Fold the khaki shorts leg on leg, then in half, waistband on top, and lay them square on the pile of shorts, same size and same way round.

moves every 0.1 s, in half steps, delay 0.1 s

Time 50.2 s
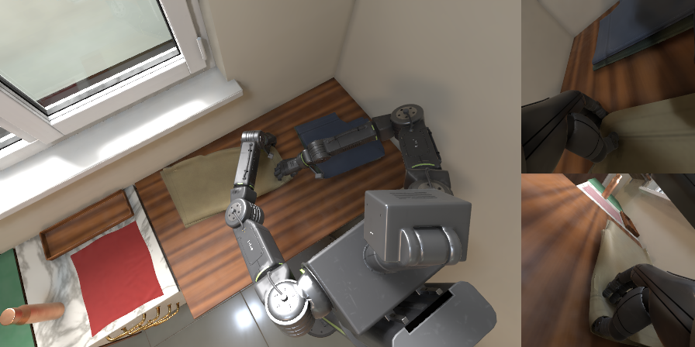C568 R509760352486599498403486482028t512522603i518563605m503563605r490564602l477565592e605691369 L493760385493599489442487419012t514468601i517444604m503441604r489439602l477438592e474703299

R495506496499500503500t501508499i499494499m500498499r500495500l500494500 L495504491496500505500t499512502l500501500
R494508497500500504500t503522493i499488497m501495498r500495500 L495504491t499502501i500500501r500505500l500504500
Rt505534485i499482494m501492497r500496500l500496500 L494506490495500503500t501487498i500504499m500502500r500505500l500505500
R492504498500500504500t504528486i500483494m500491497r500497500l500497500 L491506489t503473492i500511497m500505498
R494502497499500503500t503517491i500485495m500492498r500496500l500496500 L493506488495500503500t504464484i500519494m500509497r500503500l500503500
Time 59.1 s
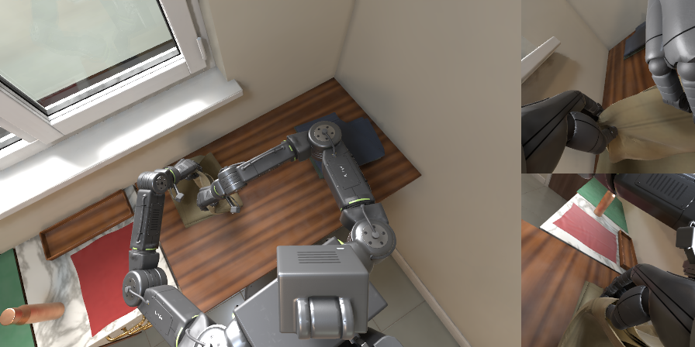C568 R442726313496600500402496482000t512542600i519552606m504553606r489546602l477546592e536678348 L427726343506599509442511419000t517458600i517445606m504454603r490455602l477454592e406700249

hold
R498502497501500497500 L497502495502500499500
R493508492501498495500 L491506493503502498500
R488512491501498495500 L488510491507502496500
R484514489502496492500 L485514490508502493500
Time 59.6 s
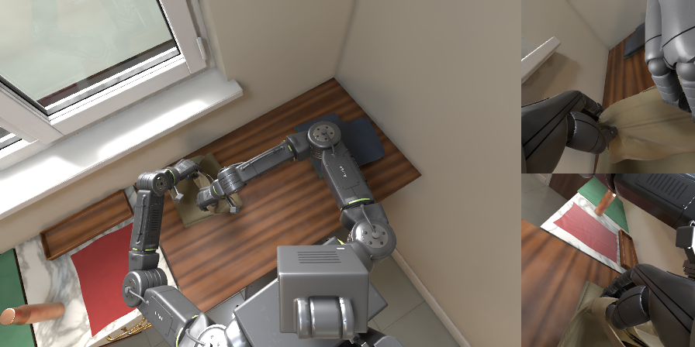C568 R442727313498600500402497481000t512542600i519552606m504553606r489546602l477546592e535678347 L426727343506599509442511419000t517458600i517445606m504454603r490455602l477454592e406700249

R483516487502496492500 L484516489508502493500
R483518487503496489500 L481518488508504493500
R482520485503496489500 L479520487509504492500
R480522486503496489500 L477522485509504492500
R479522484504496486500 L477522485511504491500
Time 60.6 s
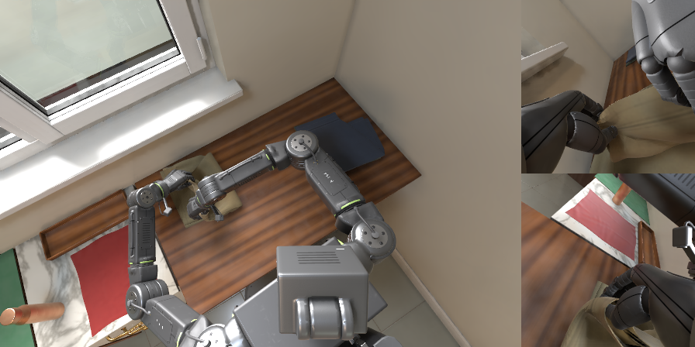C568 R434736308514599504404514475000t512542600i519552606m504553606r489546602l477546592e519679341 L417735339518596522440528425000t517457600i517445606m504454603r490455602l477454592e406707241

R476530484504494486500 L475530485513504490500
R479530484505494485500 L475530485513504490500
R479530484505494485500 L475532485513504490500
R479528484505494485500 L475530485513504490500
R479528484505494485500 L477530485511504491500
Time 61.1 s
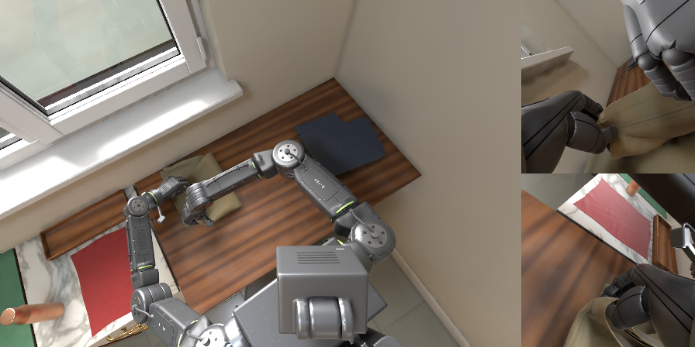C568 R429742305524597507407525472000t512542600i519552606m504553606r489546602l477546592e509681334 L412742336526592530440539430000t517457600i517445606m504454603r490455602l477454592e408711238

R480528486506494487500 L479528487511504491500
R480528486505496488500e461522458 L480530489509504492500i500525490
R483528487505496488500e463526457 L480528489509504492500
R486526488505496488500 L481526491509504492500
R486524488503494489500 L482524490509504492500r500501500
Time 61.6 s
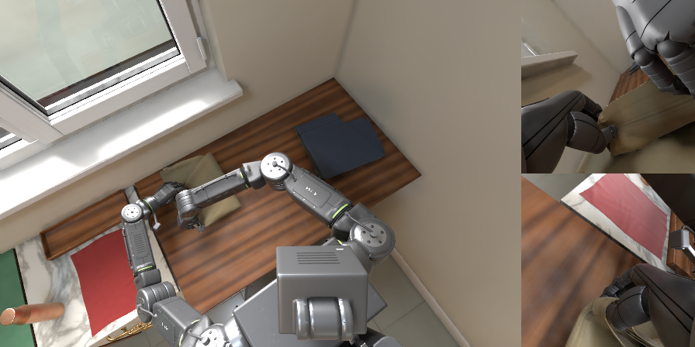C568 R424748303533594512411535470000t512542600i519552606m504553606r489546602l477546592e501685326 L407748333533587536441548436000t517457600i515445606m504454603r490455602l477454592e410713239

R487522489504496491500 L485522490508504493500
R489520490504496491500 L486520492508502493500
R492518491505496492500 L489518493506502494500
R493516492503496494500 L491516493506502494500
hold
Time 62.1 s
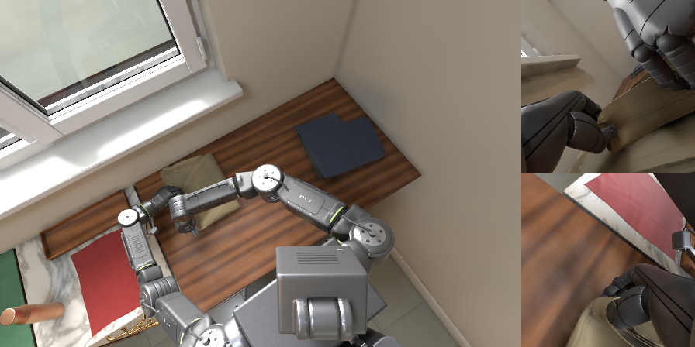C568 R422753301540591515415542468000t512541600i519552606m504553606r489546602l477546592e495687318 L404753332539583540442556440000t517457600i515445606m504454603r490456602l477454592e412714243

L499504498
hold
L502498499
hold
hold
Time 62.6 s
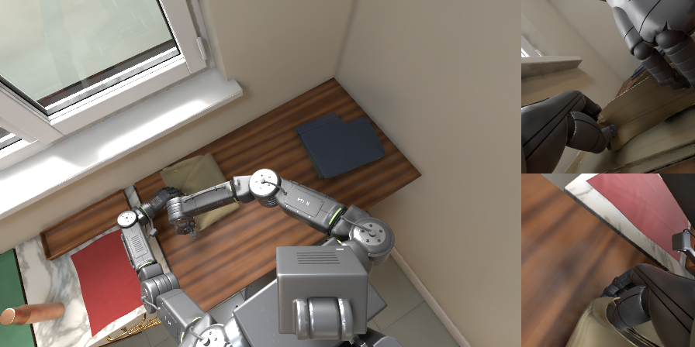C568 R421754300541590516416544467000t512541600i519552606m504553606r489546602l477546592e493688316 L403754331540582541443558442000t518456600i515445606m504454603r490456602l477454592e413713245

R500500496 L498498497
R497500495 L497500495
R493502492 L493500492
R492502491 L491500493
R492502491 L490500492
R493502492t505521487i498480491m500488495 L491500493
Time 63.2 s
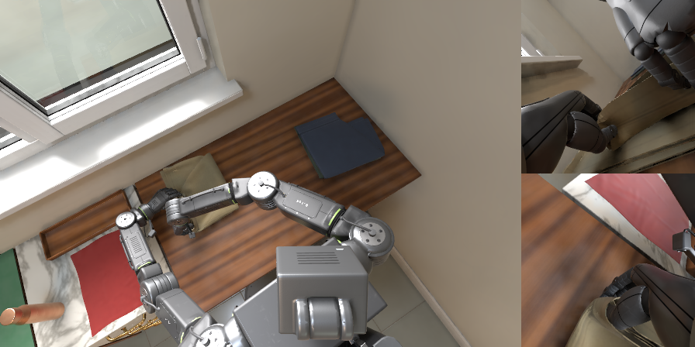C568 R419755299541590516416544467000t512541600i519552606m504553606r489546602l477546592e492688314 L401755331540582541443558442000t518456600i515445606m504454603r490456602l477454592e412713245

R496500493499502503500t504516491i498483493m500489496 L495500496498500504500t499486492i502521493m500504499r500499500l500499500
R497500495499502505500t503514493i498484494m500490496 L500498496494500506500t496502501i502511497m500499501r500495500l500496500
R498498497498502508500t503508496i498488495m501492497r500501500l500501500 L502498496492500510500t495514504i502505499m500496501r500494500l500495500
R496498498496502509500t502496502i499495498m501497499r500504500l500505500 L501498495492500510500t494516504i501504499m500495501r500495500l500495500
R496498498496502509500t501487504i500500499m500500499r500507500l500505500 L501496495492500510500t494517503i501500499m500493501r500495500l500494500
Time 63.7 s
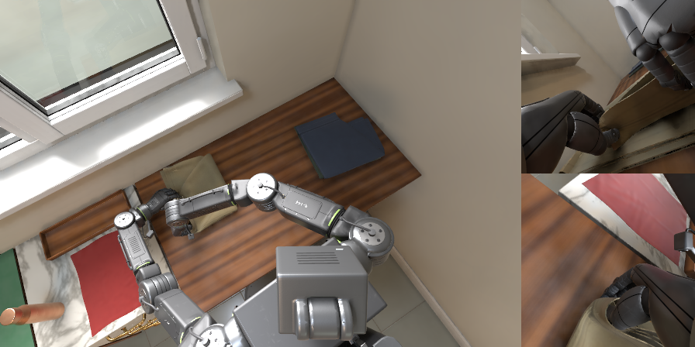C568 R418755298539591515415542467000t511540601i517552606m503552606r489546602l477547592e492689313 L400755330538584538441554440002t516465603i517448606m504451605r490451602l477450592e412712245

R496498498496502509500t501486504l500506500 L501498495492500510500i501499500m500496501r500497500l500497500
R496498498498502508500t501485502i500505500m500504500r500506500l500507500 L499498494490500511500t499506500i500495500m500495500r500495500l500495500
R495498496498502508500t501494500i500502500m500502500r500502500l500504500 L499498494490500511500t500501500i500497500m500498500r500497500l500497500
R492500495496502509500t500495500i500505501m500505501r500505500l500505500 L496498493492500510500t501502500i500495500m500496500r500495500l500495500
R492500495496502509500t500499499i500502500m500502500r500503500l500502500 L496498493491500508500t501501500i500497500r500497500
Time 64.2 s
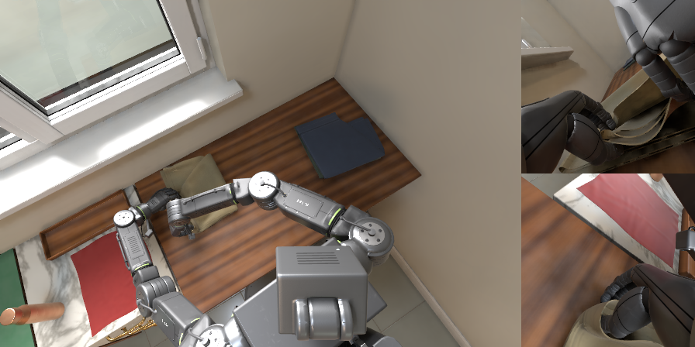C568 R416755298534593513412536468018t513523605i517554605m503554605r489554602l477556592e493689314 L399755329532589533437546437020t512478605i518445605m504445605r490445602l477443592e410712243

R492500495496502509500t500496500i500505500m500505500r500505500l500505500 L496498493491500508500t500504500i500495500m500495500r500495500l500495500
R494500494498502508500t500498500i500502500m500502500r500502500l500502500 L496498493492500510500t500502500i500498500m500498500r500498500l500498500
R493500492498502508500t500497500i500504500m500504500r500503500l500504500 L493498492492498510500t500504500i500496500m500496500r500496500l500496500
R491500493496502509500t500498500 L492500491493498509500t500502500i500498500m500498500r500498500l500498500
R490500492497502511500t500498500 L491500489492498507500t500503500i500497500m500497500r500497500l500497500
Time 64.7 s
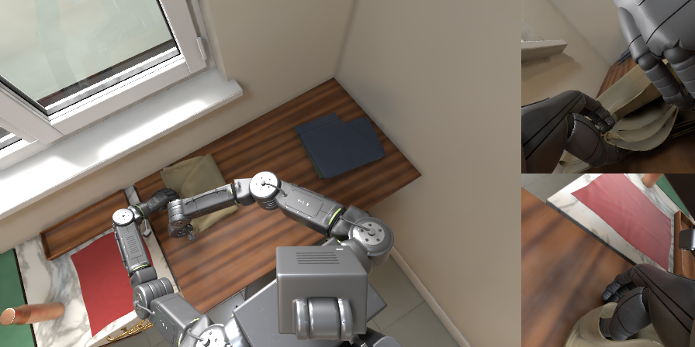C568 R414756297528595510410530468027t513520604i517559605m503560605r489560602l477562592e493690315 L397756327527592527435538434030t512482605i518440605m504439605r490439602l476437592e409711242

R489500493497504511500r500501500 L488502488492498507500
R488500491497504511500t500499500 L486502488492498507500i500498500
R487500489497504511500t500499500i500501500r500501500l500501500 L483502487494496506500t500502500i500498500m500499500r500499500l500499500
R487500489497502511500 L482502485494496506500m500499500r500499500
R486500488497502511500 L482502485494496506500m500499500r500499500l500499500
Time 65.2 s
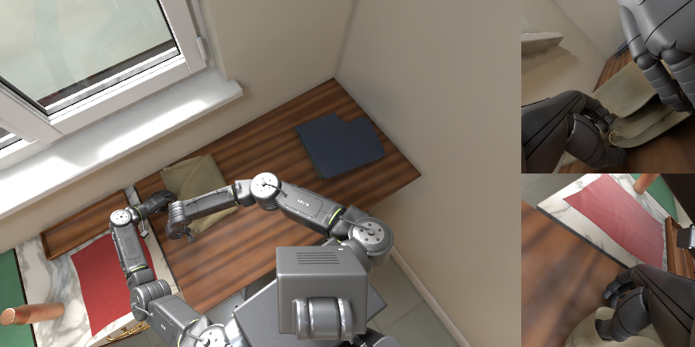C568 R410756295522597507407523470030t512518604i518561605m503561605r489561602l477563592e494692314 L394756325522595523435532431035t512485605i518436605m504437605r490437602l476435592e408710240

R487500489496502509500 L484502484494498506500r500499500e492486498
R487498489496504509500 L485502486494498506500
R487498489497504511500 L485500486496496505500
R486498488497504511500 L483498487498494504500
R487498487499502510500 L485498486498494504500
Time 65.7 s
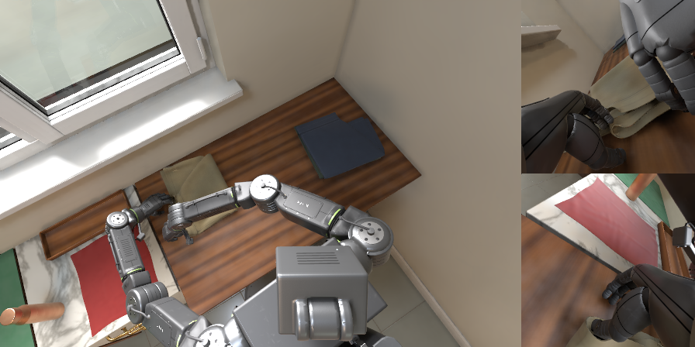C568 R407756293515599505406516471031t512518604i518562605m503561605r489562602l477563592e493693313 L390757322518596520436527428036t512485605i518436605m503436605r490436602l476434592e406708239

R488498488499502510500 L485498486
R488498488499502510500 L485498486498494501500
R488498488496502509500 L485498486498494501500
R488496488496502509500 L485498486498494501500
R488496488497504511500 L485496486498494504500
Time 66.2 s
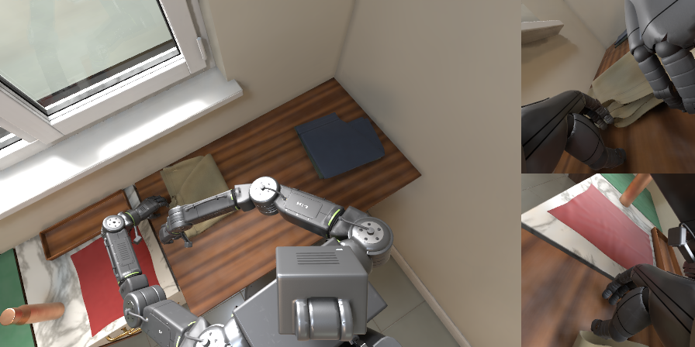C568 R403756290509600503404509472031t512518604i518562605m503561605r489562602l477563592e493694312 L386757319516597520438526425036t512485605i518436605m503436605r490436602l476434592e405707237

R489488490497504511500 L485488486498494504500
R492478491498504513500 L486478485496492505500
R495466491496506514500 L489468485495490503500
R499458491496506516500t500498500i500502500m500503500r500502500l500502500 L494458485495486503500t500501500i500499500m500499500r500499500l501498500
R504450491496506516500 L498450485495482503500
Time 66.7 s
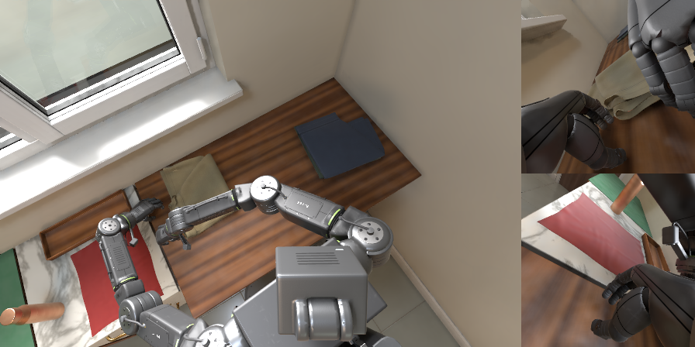C568 R401753288501600500403501475031t512518604i518562605m503561605r489562602l477564592e494694313 L382754316513598518442522422036t512485605i518436605m503436605r490436602l476434592e403707233

R508446490496506516500t500497500i500502500m500503500r500503500l500502500 L504446484497480502500t500502500i500498500m500498500r500498500l500498500
R515442489497508515500t500497500i500502500m500502500l500502500 L511444484497478502500
R520442491497508515500t500497500i500502500m500502500r500502500l500503500 L518444483498478501500t501502500i500498500m500498500r500498500l500499500
R524444493496508514500t500497500i500503500m500502500r500503500 L519446482498478501500l500499500
R526448494496506514500m500502500l500502500 L522450482498480501500t500502500m500498500l500498500e485478451
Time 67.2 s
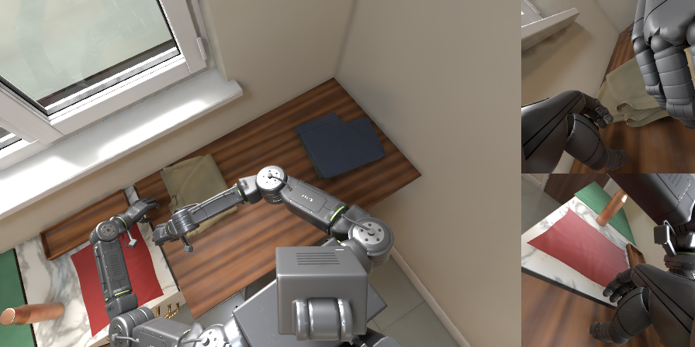C568 R402742286490599499403490480039t512514604i518565605m503565605r489565602l476567592e498692320 L383744313509598517454519413041t512488605i518434605m503434606r490433602l477432592e400704222

R527454495497504511500t500498500i500502500m500502500l500502500 L520456483498482501500i500499500m500499500r500499500l500499500
R526460496498504508500 L520464486498486501500t500501500
R520472498 L515476489
R512486497499502503500 L510486494499494498500
R507494500
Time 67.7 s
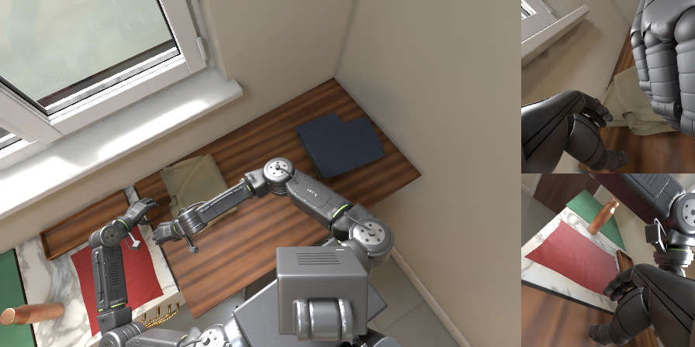C568 R406734286483599497403483484043t512512604i518567605m503567605r489567602l476570592e503691326 L386736311506598516463517409044t513489605i518433605m503432606r489432602l477430592e397700214

L503498498
L503498498500500500500
hold
hold
B499497503
B498489513
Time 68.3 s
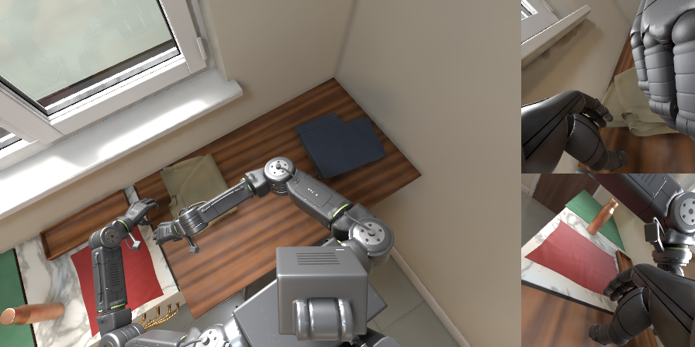C568 R407734286483598497403483484043t512512604i518567605m503567605r489567602l476570592e504691326 L386736310506598516464517408044t513489605i518433605m503432606r489432602l477430592e397700213

L504498500 B496477527
B495464541
B494454553
B493446563
B492440570
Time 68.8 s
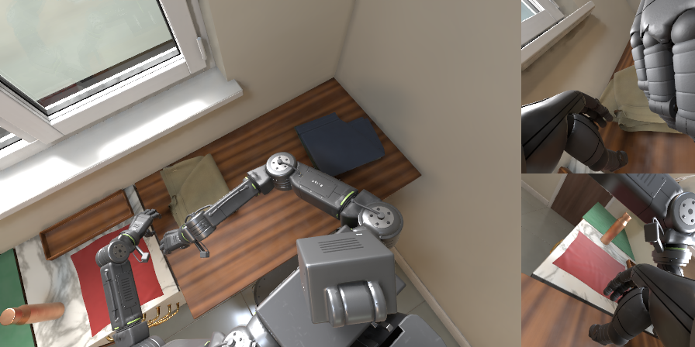C568 R416734278483598495406483471043t512512604i518567605m503567605r489567602l476570592e506691331 L392736299504598517477517404044t513489605i518433605m503432606r489432602l477430592e413700205

B492436574
B492435574
B492437572
B493442567
B494449559
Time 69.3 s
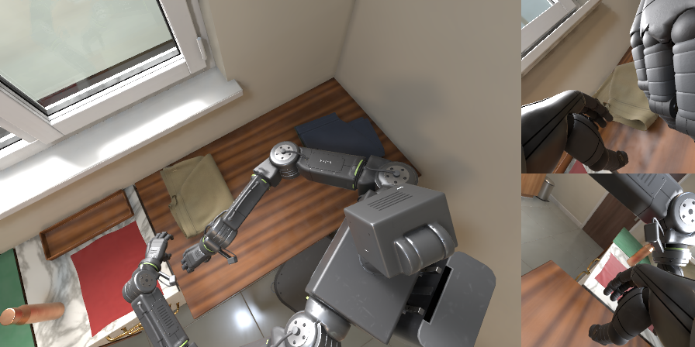C568 R436733265485598491417483447043t512512604i518567605m503567605r489567602l476570592e508691340 L408736279499598517503517402044t513489605i518433605m503432606r489432602l477430592e452700195

B494458548
B495470536
B497482522
hold
hold
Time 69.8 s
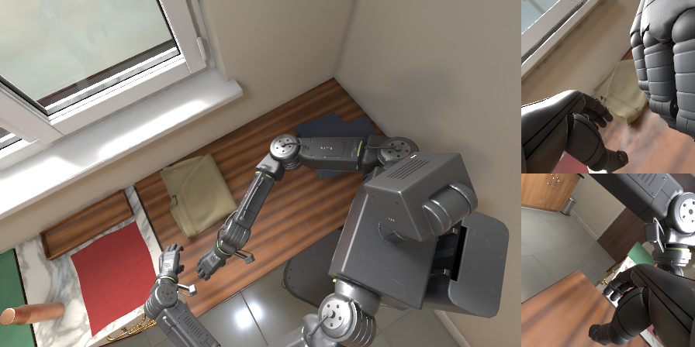C568 R447733261487598489425482436043t512512604i518567605m503567605r489567602l476570592e508691346 L417736271497598517517517403044t513489605i518433605m503432606r489432602l477430592e477700194

hold
hold
hold
hold
hold
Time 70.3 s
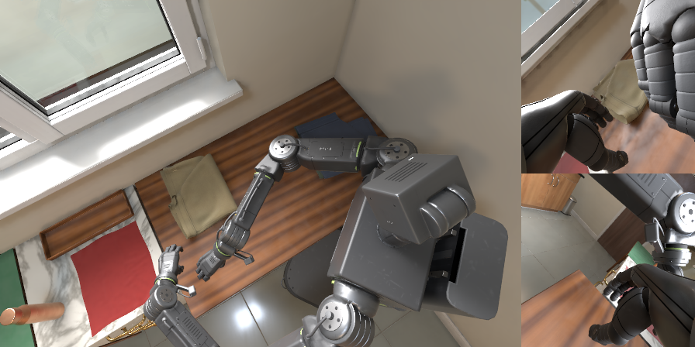C568 R447734261487598489425483436043t512512604i518567605m503567605r489567602l476570592e509691346 L417736271497598517517517403044t513489605i518433605m503432606r489432602l477430592e477700194

hold
hold
hold
R514498512500502500500 L504498507
R527498526498506501500t501499500i500501500r500501500 L504498511
